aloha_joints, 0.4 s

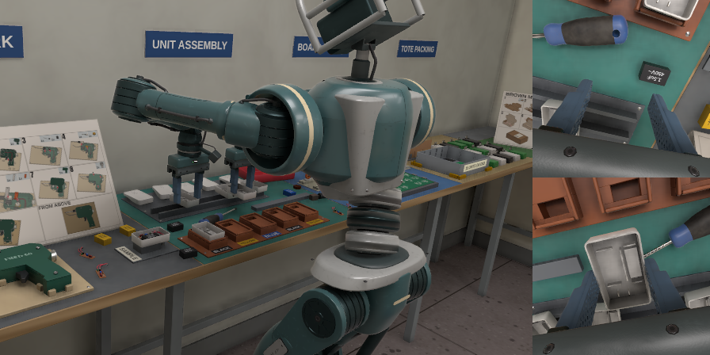R joints 90 22 -104 99 -93 76 -103, 432 -49 89, 1 0 -100, -1 100 0, 49. L joints 95 32 -111 98 -88 71 -111, 458 126 85, 0 0 -100, -6 100 0, 61. Torso joints 379. Base. Camera -705 987 618, 67 -67 -30, -68 -73 9
[1.660, 0.555, -1.945, 1.718, -1.538, 1.236, -1.934, 0.55, 1.567, 0.389, -1.808, 1.725, -1.622, 1.332, -1.806, 0.44, 0.379, 0.000, 0.000, 0.000]

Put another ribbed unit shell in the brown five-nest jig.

[1.590, 0.328, -1.891, 1.307, -1.470, 1.271, -2.079, 0.55, 1.570, 0.404, -1.852, 1.995, -1.695, 1.315, -1.543, 0.39, 0.379, 0.000, 0.000, 0.000]
